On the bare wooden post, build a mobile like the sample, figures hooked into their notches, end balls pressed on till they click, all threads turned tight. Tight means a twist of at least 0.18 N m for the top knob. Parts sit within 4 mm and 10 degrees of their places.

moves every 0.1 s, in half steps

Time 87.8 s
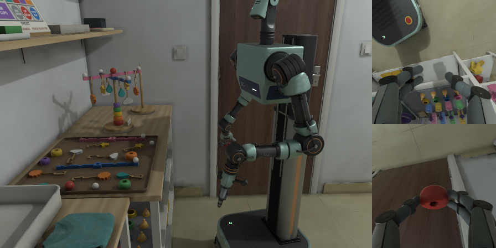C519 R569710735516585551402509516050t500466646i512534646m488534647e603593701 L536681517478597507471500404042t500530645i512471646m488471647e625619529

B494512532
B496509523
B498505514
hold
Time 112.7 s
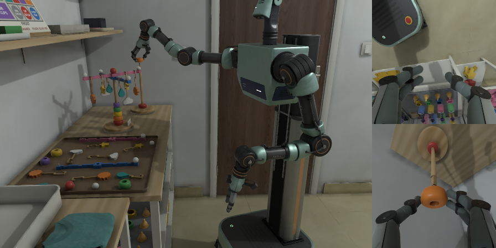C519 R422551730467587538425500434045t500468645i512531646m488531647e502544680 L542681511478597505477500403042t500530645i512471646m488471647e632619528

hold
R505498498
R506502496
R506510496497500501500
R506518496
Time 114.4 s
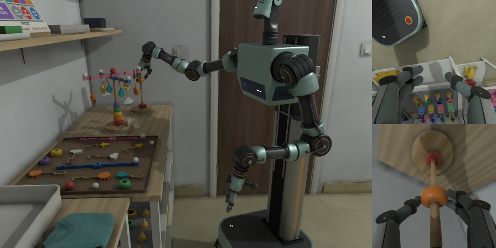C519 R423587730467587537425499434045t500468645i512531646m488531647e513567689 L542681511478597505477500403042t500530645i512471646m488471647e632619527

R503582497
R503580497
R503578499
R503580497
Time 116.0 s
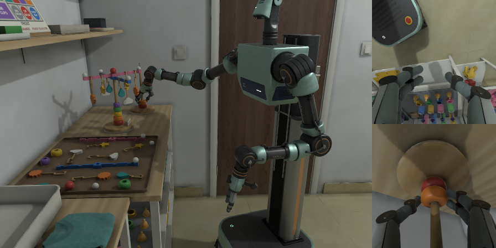C519 R423623730467587537425499434048t500467645i512532647m488532647e519580688 L542681511478597505477500403042t500530645i512471646m488471647e632619527

Rt500497500i500503500m500503500
Rt500496500i500504499m500504499
Rt500492500i500508500m500507500
Ri500506500m500506500
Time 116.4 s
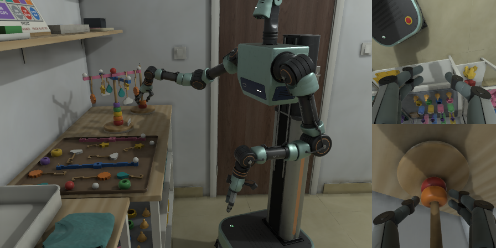C519 R423623730467587537425499434059t500461646i512538647m488538647e519580688 L542681511478597505477500403042t500530645i512471646m488471647e632619528

hold
hold
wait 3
R508488494
R513476488
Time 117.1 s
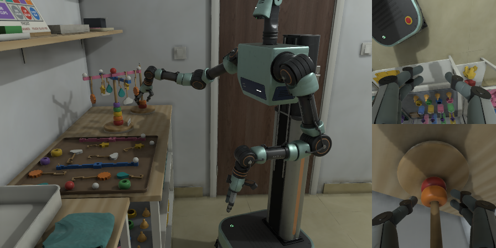C519 R423622729467587537425499434064t500459646i512540647m488540647e520580689 L542681511478597505477500403042t500530645i512471646m488471647e632619528

R523460476
R533446465500502500500
R539442454500500500500
R541448444503496499500
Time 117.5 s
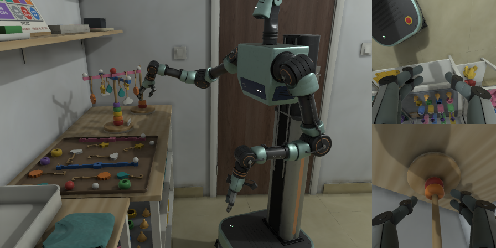C519 R429612723467587537425499434064t500459646i512540647m488540647e526580695 L542681511478597505477500403042t500530645i512471646m488471647e632619528

R540472427506486494500
R541494408512478491500
R538514392511472493500
R537524384510468497500
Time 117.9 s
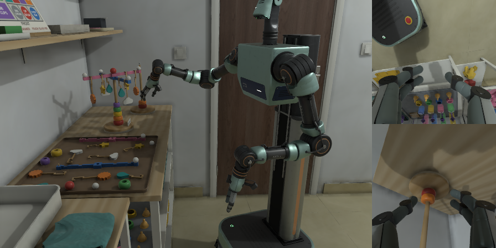C519 R437610704465585539435507424064t500459646i512540647m488540647e532583698 L542681511478597505477500403042t500530645i512471646m488471647e632619528

R533524382508468501500
R530522379505468504500
R528518378497472508500
R527516380492476512500
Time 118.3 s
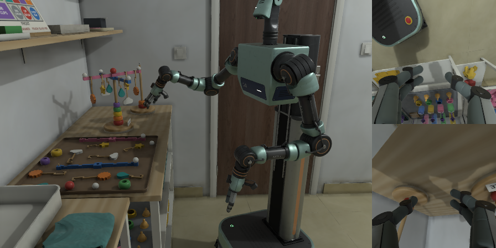C519 R443615679454583532453509412064t500459646i512540647m488540647e537593693 L542681511478597505477500403042t500530645i512471646m488471647e632619528

R525512380486478514500
R525510380484482516500
R523510379478488514500
R522510383473494512500
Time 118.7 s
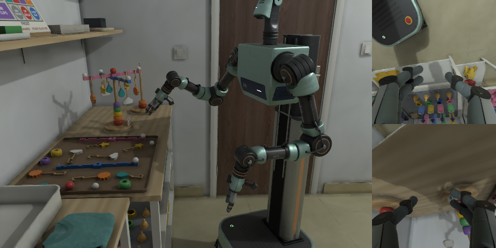C519 R448618653442580516465494407064t500459646i512540647m488540647e543606680 L542681511478597505477500403042t500530645i512471646m488471647e632619528

R521510385469498510500
R521512397470502508500
R516508423477502505500
R510504453485502501500
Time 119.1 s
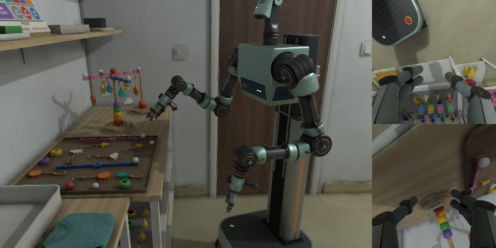C519 R452621631438578500466473410064t500459646i512540647m488540647e548617662 L542681511478597505477500403042t500530645i512471646m488471647e632619528

R504500478
R502500494
hold
hold
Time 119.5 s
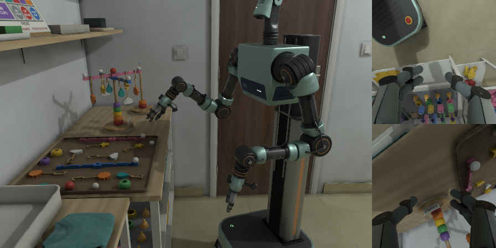C519 R452621628438578498465470411064t500459646i512540647m488540647e549618658 L542681511478597505477500403042t500530645i512471646m488471647e632619528

hold
hold
R501500503
hold
hold
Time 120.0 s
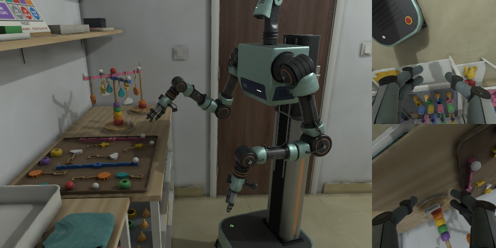C519 R452621629438578498465470411064t500459646i512540647m488540647e549618659 L542681511478597505477500403042t500530645i512471646m488471647e632619528

hold
R500494500 L502496501
R500486500e501488504 L502488501e500490500
R502476501e503476503 L502476501e500476500
R502464501e503464503 L500464500e498464499
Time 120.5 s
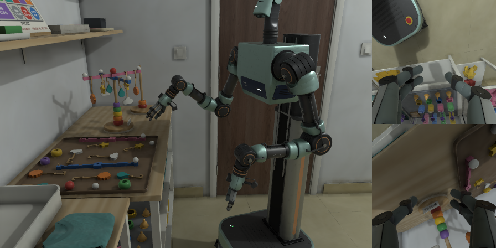C519 R452619629438578498465470411064t500459646i512540647m488540647e549615659 L542678511478597505477500403042t500530645i512471646m488471647e632617528

R503456499e499458502 L502456501e498460499
R503444499e495454502 L502446501e501456498
R503444499e495454502 L503444499e501456498
R502450501e497456501 L501450498e499456497
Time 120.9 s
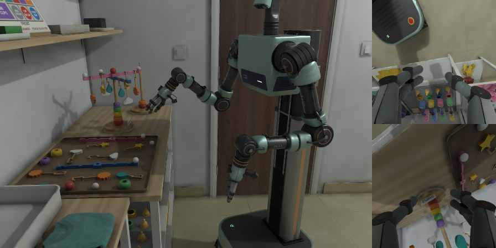C519 R452609629438578498465470411064t500459646i512540647m488540647e548606659 L542669511478597505477500403042t500530645i512471646m488471647e632607527

R502456501500500500500e501458503 L500458500e498458499
R502456501e501458503 L502458501e500458500
R502456501e500458500 L502456501e500458500
R502460501e503460499 L502460501e500460500
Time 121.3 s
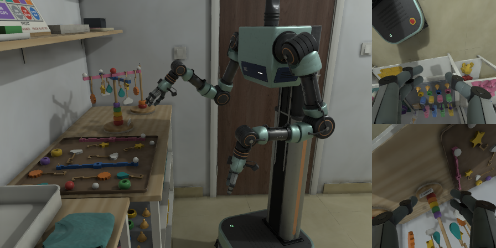C519 R452599629438578498465470411064t500459646i512540647m488540647e548597660 L542658511478597505477500403042t500530645i512471646m488471647e632598527

R502458501e502458501 L500458500e498458499
R503456499e502458501 L502458501e500458500
R503456499e500458500 L502458501e500458500
R502456501e500460500 L503458499e500458500
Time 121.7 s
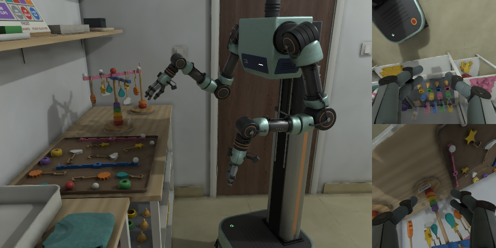C519 R452590629438578498465470411064t500459646i512540647m488540647e548588659 L542649511478597505477500403042t500530645i512471646m488471647e632589528

R502456501e500458500 L503454499e501458498
R502460501e502460501 L502458501e500460500
R503458499e502460501 L502460501e500460500
R502458501e502460501 L502460501e498458499
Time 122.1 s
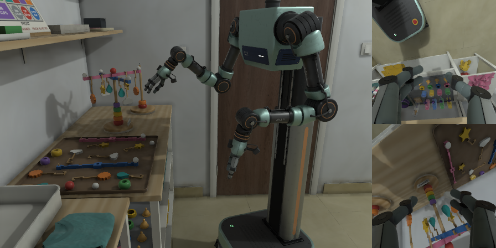C519 R452581629438578498465470411064t500459646i512540647m488540647e548579660 L542640511478597505477500403042t500530645i512471646m488471647e632580527

R502464501e506460500 L500466500e498458499
R502476501e509468499 L500476500e497466501
hold
hold
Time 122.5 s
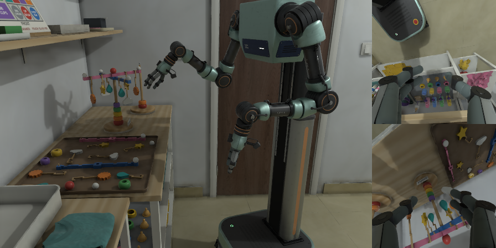C519 R452576629438578498465470411064t500459646i512540647m488540647e549572659 L542636511478597505477500403042t500530645i512471646m488471647e632574528

hold
hold
hold
hold
